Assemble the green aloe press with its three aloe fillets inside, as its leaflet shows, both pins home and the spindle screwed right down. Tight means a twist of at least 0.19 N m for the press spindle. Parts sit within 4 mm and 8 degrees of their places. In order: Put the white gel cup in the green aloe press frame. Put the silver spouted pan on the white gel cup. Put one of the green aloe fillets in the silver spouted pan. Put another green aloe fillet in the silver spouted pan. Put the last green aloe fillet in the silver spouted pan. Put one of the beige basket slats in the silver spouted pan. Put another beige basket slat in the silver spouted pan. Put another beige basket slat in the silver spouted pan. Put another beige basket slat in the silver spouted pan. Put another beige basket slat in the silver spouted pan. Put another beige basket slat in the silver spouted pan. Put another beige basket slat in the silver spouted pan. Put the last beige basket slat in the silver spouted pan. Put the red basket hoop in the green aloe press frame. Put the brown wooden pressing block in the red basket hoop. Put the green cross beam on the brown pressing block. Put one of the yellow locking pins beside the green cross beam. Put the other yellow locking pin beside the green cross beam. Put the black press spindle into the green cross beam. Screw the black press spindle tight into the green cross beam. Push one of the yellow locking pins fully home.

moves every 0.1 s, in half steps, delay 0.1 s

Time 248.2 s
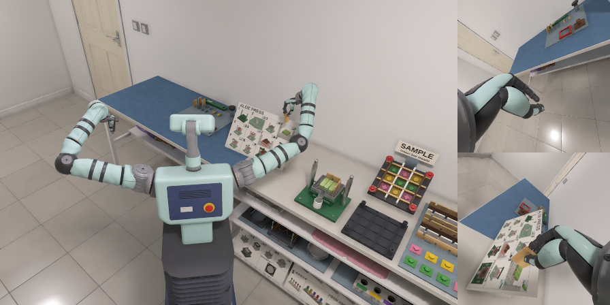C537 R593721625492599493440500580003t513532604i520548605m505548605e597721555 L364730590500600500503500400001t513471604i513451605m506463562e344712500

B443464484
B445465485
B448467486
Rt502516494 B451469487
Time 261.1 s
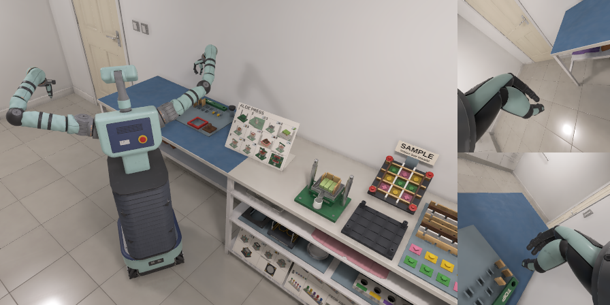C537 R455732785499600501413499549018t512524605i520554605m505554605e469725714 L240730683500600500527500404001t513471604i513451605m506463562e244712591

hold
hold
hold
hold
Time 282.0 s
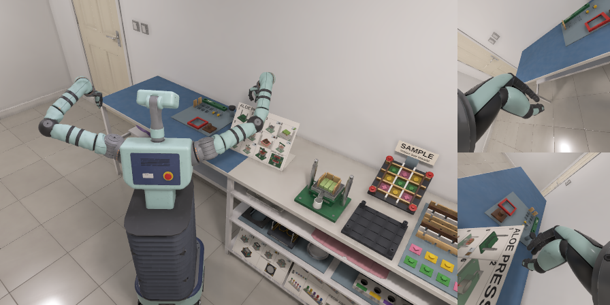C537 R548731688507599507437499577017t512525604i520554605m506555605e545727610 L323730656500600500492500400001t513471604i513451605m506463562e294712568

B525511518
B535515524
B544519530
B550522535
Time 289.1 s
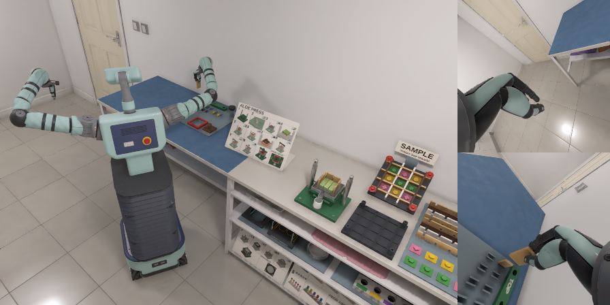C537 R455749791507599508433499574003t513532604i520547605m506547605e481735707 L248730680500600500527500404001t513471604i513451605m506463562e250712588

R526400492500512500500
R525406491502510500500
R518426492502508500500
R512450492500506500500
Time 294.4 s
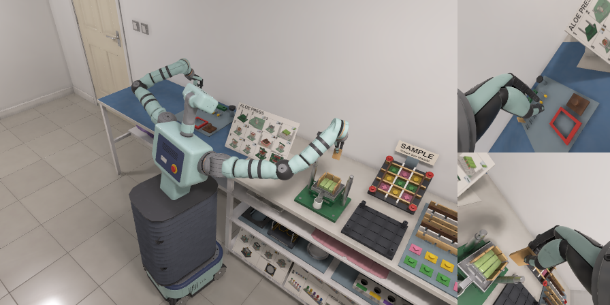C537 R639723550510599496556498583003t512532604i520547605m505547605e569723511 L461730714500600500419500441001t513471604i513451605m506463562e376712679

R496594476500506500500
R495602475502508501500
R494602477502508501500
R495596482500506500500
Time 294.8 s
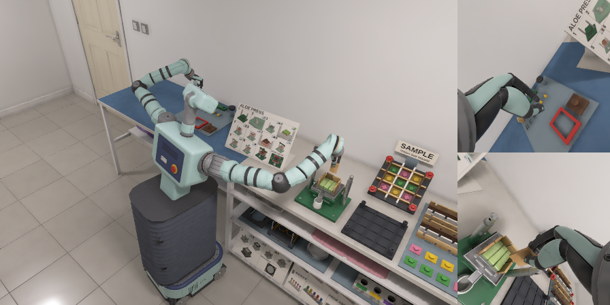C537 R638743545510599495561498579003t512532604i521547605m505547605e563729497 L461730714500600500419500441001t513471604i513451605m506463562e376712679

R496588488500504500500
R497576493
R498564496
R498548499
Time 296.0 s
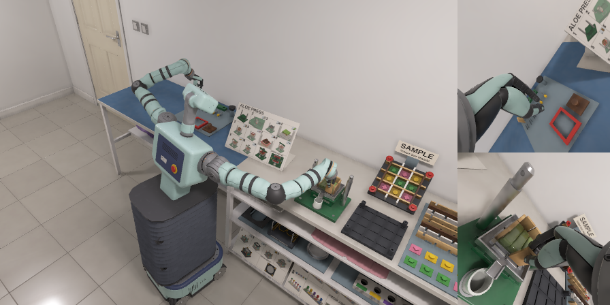C537 R639772543511599497564496577003t512532604i521547605m505547605e558736489 L461730714500600500419500441001t513471604i513451605m506463562e376712679

Ri498492497
R498496499
hold
hold
R497498498502500501500
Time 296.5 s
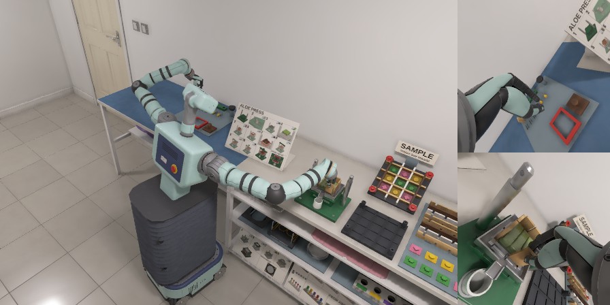C537 R639771543511599497564496577003t512531604i520547605m505547605e558736489 L461730714500600500419500441001t513471604i513451605m506463562e376712679

hold
R497500498
R497502498
R497504498
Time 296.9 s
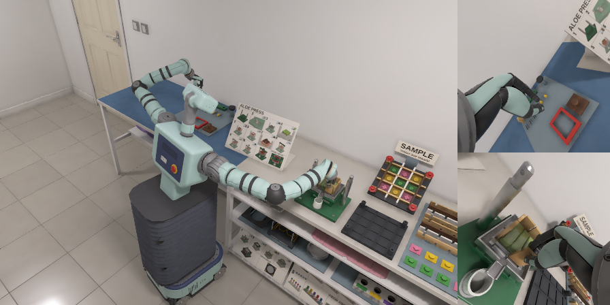C537 R639772543511599497564495577003t512531604i520547605m505547605e558736489 L461730714500600500419500441001t513471604i513451605m506463562e376712679

R498506499
R497508501
R496510500
R497506498
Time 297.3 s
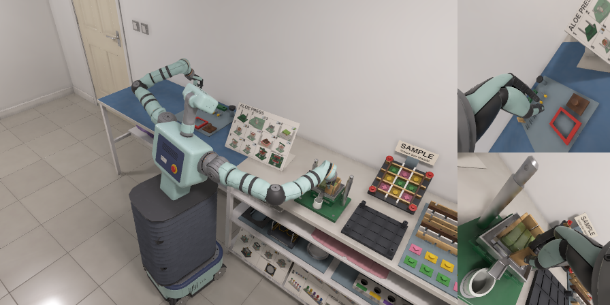C537 R639774543510599497564495577003t512531604i520547605m505547605e558737488 L461730714500600500419500441001t513471604i513451605m506463562e376712679

hold
hold
R498498499
Rt501511496i498493497m500495497
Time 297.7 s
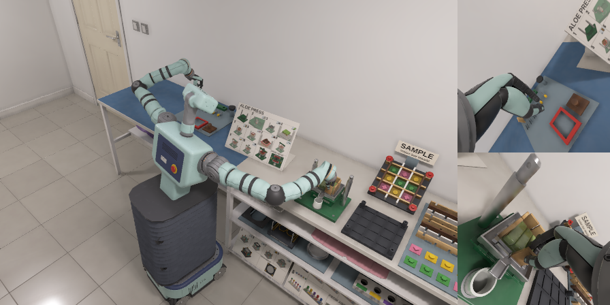C537 R639775543511599497564495577003t512531604i520547605m505547605e558738488 L461730714500600500419500441001t513471604i513451605m506463562e376712679

Rt500504499i499498499m500498499
Rt500499500i500501500m500501500
Rt500499500i500502500m500501500
Rt500498500i500502500m500502500
Rt500498500i500502500m500503500
Rt500495500i500505500m500506500
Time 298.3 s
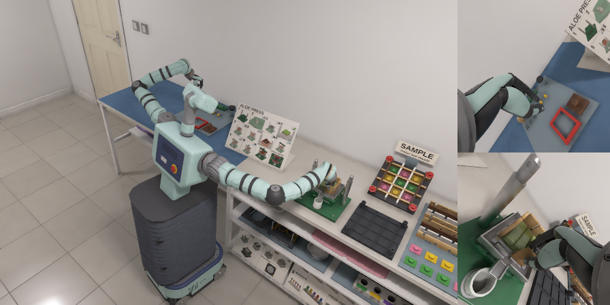C537 R639775543511599497564495577007t512529605i520549605m505549605e558738488 L461730714500600500419500441001t513471604i513451605m506463562e376712679

Ri500505500m500505500
hold
Rt501498500
hold
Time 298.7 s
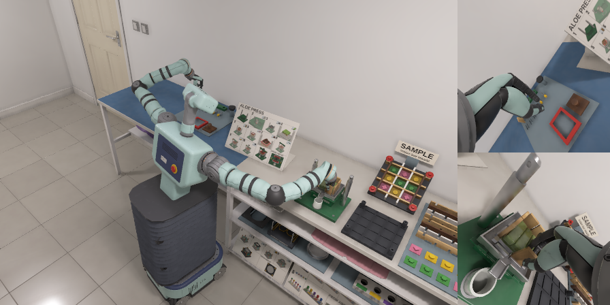C537 R639775543511599497564495577017t512525605i520554605m505555605e558738488 L461730714500600500419500441001t513471604i513451605m506463562e376712679

hold
R497494498
R497478498
R495456497500498500500
R493430488501494503500
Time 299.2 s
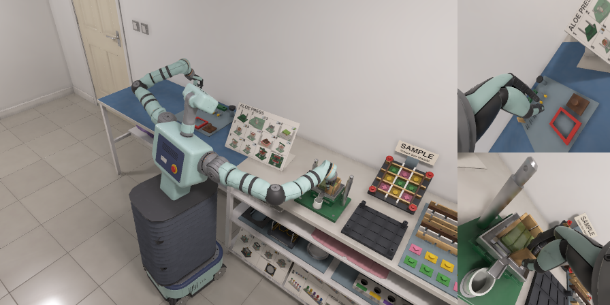C537 R639772543511599497564495577018t513524604i520554605m505555605e558737488 L461730714500600500419500441001t513471604i513451605m506463562e376712679

R495410478501490506500
R494400472503488507500
R495396468505486508500
R494394465503486509500
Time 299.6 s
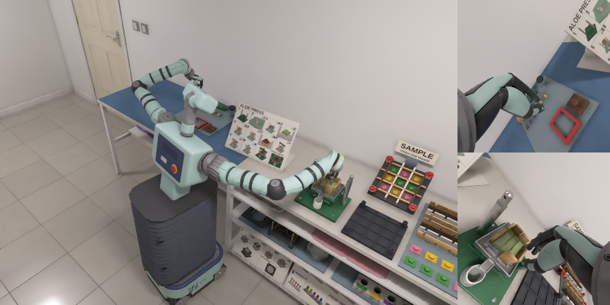C537 R638753538507600500558496582018t513524604i520554605m505555605e559731490 L461730714500600500419500441001t513471604i513451605m506463562e376712679

R495398468502486508500
R494418477501488506500
R494444484501492503500
R495470492499496502500
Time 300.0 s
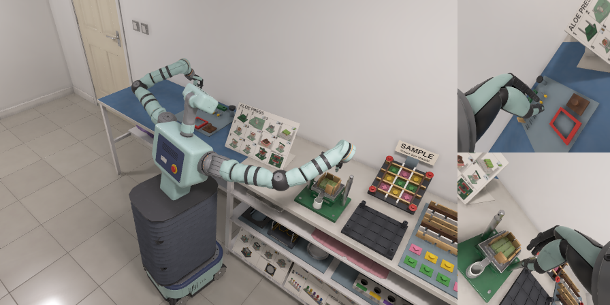C537 R637734532502600503549497587018t513524604i520554605m505555605e564726500 L461730714500600500419500441001t513471604i513451605m506463562e376712679

hold
R498496499
hold
hold
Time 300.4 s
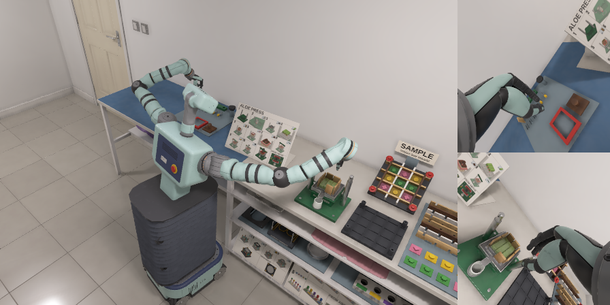C537 R637732532501600503548497588018t513524604i520554605m505555605e565725503 L461730714500600500419500441001t513471604i513451605m506463562e376712679

hold
hold
B500502503
B499509512
B499518525
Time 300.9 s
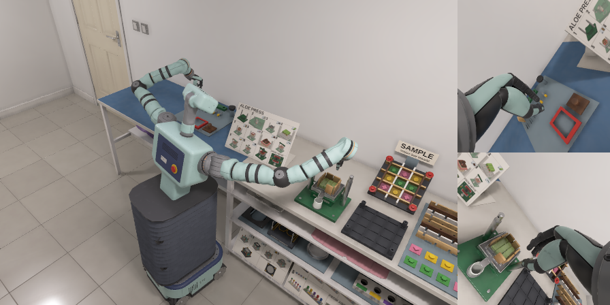C537 R637732533501600503548497588018t513524604i520554605m505555605e565725503 L460729714500600500420500440001t513471604i513451605m506463562e376712679

B498527538
B497536549
B496543558
B495548566
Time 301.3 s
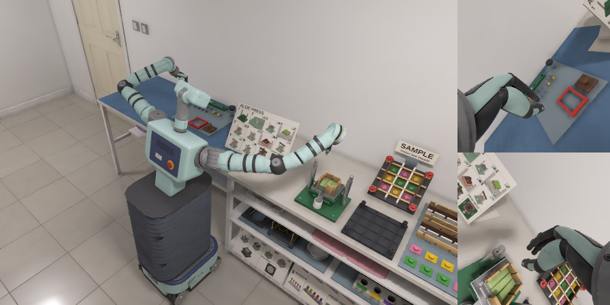C537 R629732568500600503536497593018t513524604i520554605m505555605e563725525 L431730725500600500428500431001t513471604i513451605m506463562e355712679

B494551572
B493553574
B494553574
B494552571
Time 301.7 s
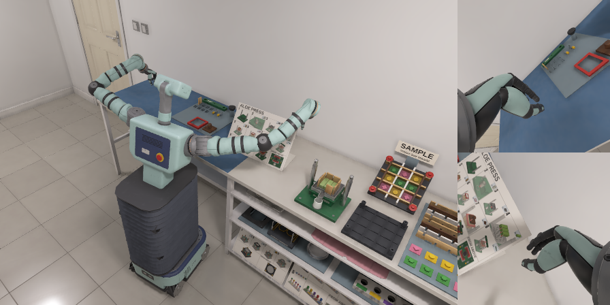C537 R606732623500600503515498599018t513524604i520554605m505555605e551725566 L378730733500600500445500417001t513471604i513451605m506463562e315712672

B495548566
B496542558
B496535549
B497527537
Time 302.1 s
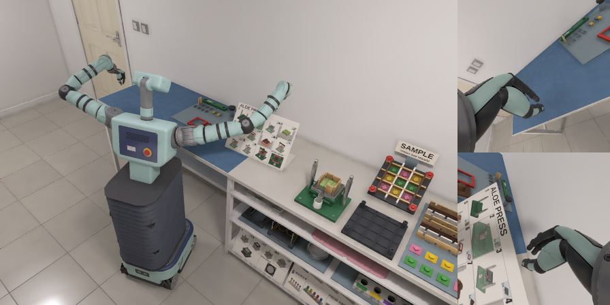C537 R575731667500600502496498600018t513524604i520554605m505555605e533725602 L331730731500600500462500408001t513471604i513451605m506463562e280712658

B499518525
B500508512
B503504508
B509507515
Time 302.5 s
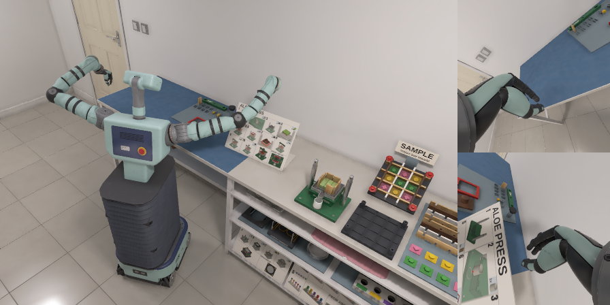C537 R564731680500600502489498599018t513524604i520554605m505555605e523725615 L315730728500600500468500405001t513471604i513451605m506463562e267712651

R498498501 B515513528
B522519540
B528525551
B533530561
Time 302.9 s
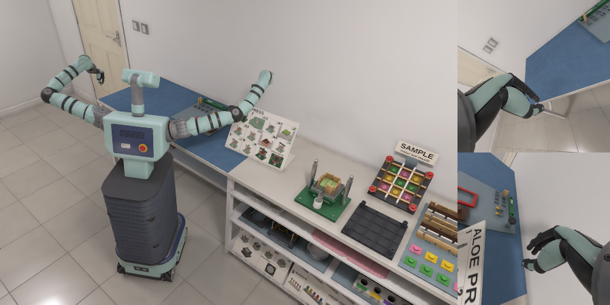C537 R551732706499600503479497598018t513524604i520554605m505555605e517725634 L299729729500600500477500403001t513471604i513451605m506463562e259712649

B536533568
B537535572
B538536574
B538536573
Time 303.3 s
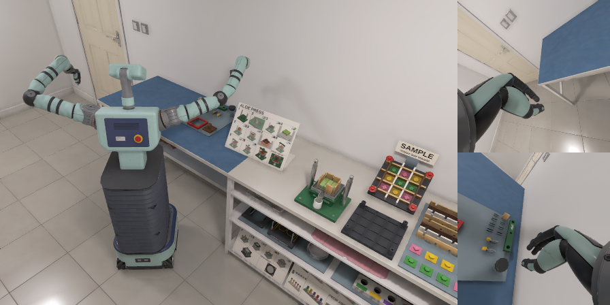C537 R512732757498600502459498591018t513524604i520554605m505555605e495725677 L261730727500600500498500400001t513471604i513451605m506463562e239712639

B537534570
B534531565
B530527556
B525523546
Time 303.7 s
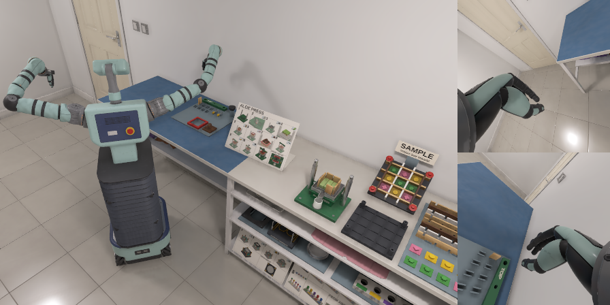C537 R464732798498600502441498581018t513524604i520554605m505555605e464725716 L224730716500600500519500402001t513471604i513451605m506463562e222712625

B519517535
B511510522
B504504509
hold
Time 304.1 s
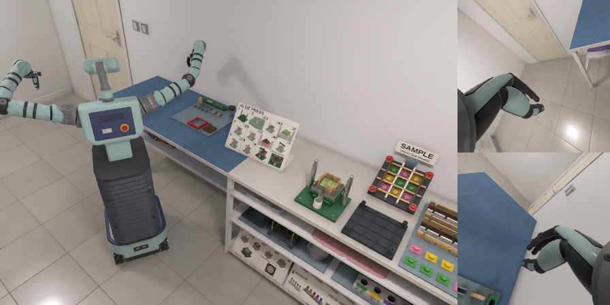C537 R439731812499600502434498575018t513524604i520554605m505555605e445725734 L209730709500600500528500404001t513471604i513451605m506463562e214712617

hold
hold
hold
hold
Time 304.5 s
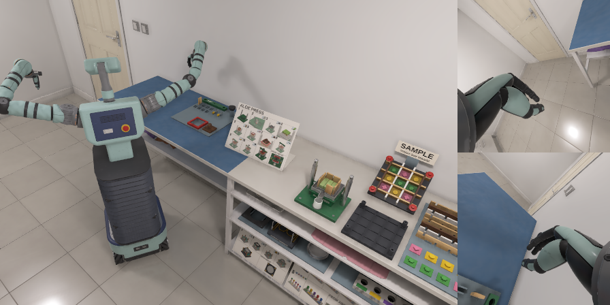C537 R441732812498600502434497575018t513524604i520554605m505555605e444725735 L210729708500600500528500404001t513471604i513451605m506463562e214712617

hold
hold
hold
hold
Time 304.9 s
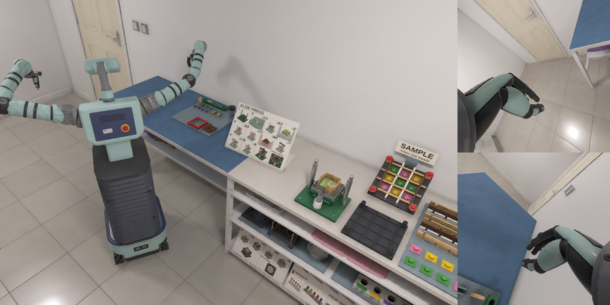C537 R441732812498600502434497575018t513524604i520554605m505555605e444725735 L210730709500600500528500404001t513471604i513451605m506463562e213712617

R503514495500498500500
R510534492498496501500
R519558488496494501500
R526578484495492503500
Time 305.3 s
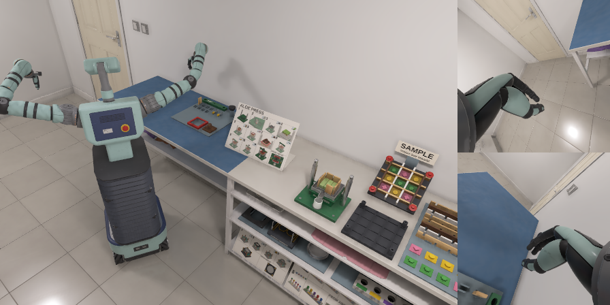C537 R442737811497600500433498574018t513524604i520554605m505555605e446726733 L210730709500600500528500404001t513471604i513451605m506463562e214712617

R531590482495490503500
R531592482495490503500
R528592484495492503500
R526590484495490503500
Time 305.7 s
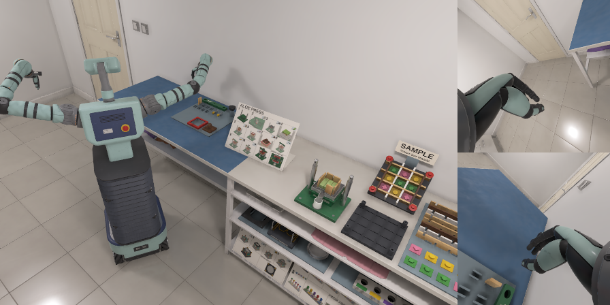C537 R449758808495600497428499569018t513524604i520554605m505555605e451733728 L210729709500600500528500404001t513471604i513451605m506463562e214712617

R527590482493490503500
R524586483493490503500
R517578488
R510566492
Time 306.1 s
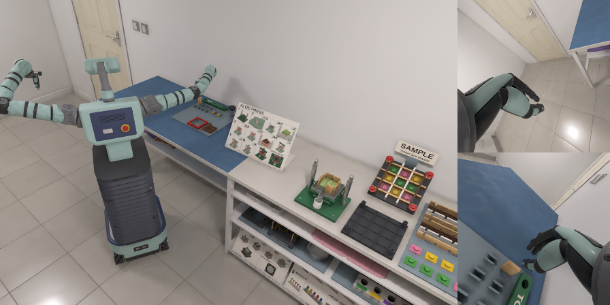C537 R454778805493599492423499564018t513524604i520554605m505555605e451743728 L210730709500600500528500404001t513471604i513451605m506463562e213712617

R503556495
R499546496
R499532498
R500522498
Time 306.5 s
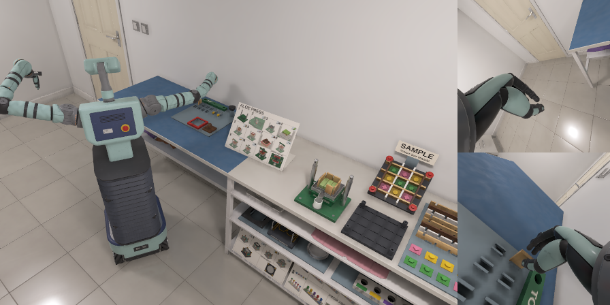C537 R455790804493599492423500564018t513524604i520554605m505555605e451749728 L210729709500600500528500404001t513471604i513451605m506463562e214712617

R501508496
R499500496
hold
hold
